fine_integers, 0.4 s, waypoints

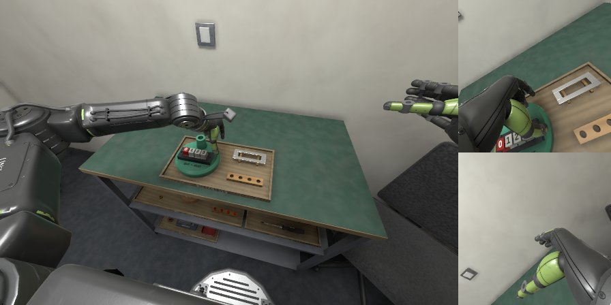R 459 -259 356, 67 72 -18, 73 -68 3, 96, tips 15 -12 123, 21 106 124, 4 106 125, -13 107 122, -28 104 102. L 508 132 108, -1 -17 -98, -100 2 1, 42, tips 15 -7 124, 15 -86 126, 7 -44 74, -10 -40 66, -22 -39 60. Base. Camera 100 15 515, 67 14 -73, 20 -98 0
45854,-25909,35596,-19165,-8646,-16122,9600,1494,-1202,12307,2112,10564,12424,395,10632,12533,-1255,10667,12163,-2815,10435,10223,50764,13248,10829,21047,-21455,1765,4217,1484,-750,12421,1511,-8567,12555,667,-4366,7367,-1003,-4041,6601,-2154,-3908,5960,0,0,0

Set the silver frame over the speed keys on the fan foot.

45868,-25949,35569,-19159,-8655,-16126,9600,1492,-1200,12307,2112,10562,12425,393,10631,12533,-1256,10666,12164,-2816,10434,10224,53850,5793,9348,19393,-19980,4436,4215,1532,-745,12415,1507,-8561,12557,668,-4401,7327,-1006,-4042,6597,-2079,-3918,5925,34,21,-1
